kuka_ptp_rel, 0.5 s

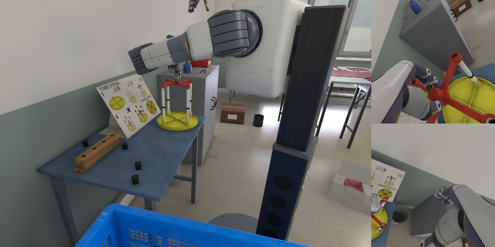R joints 120 55 -77 91 -94 98 -144, 544 -307 1373, 0 0 -100, 100 0 0, 96, tips 15 -12 123, 21 106 124, 4 106 125, -13 107 122, -28 104 102. L joints 74 3 -77 76 58 -63 21, 577 -163 1014, 1 1 -100, -62 79 0, 19, tips 15 -29 124, 24 -62 125, 6 -63 125, -10 -43 56, -22 -42 51. Torso joints 761. Base. Camera -217 753 1273, 57 -71 -41, -78 -63 1

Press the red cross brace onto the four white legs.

L: PTP_REL {A1 -1.05, A2 -0.15, A3 -0.52, A4 -0.56, A5 -0.74, A6 0.83, A7 -0.16}
L: GRIP(4.1)
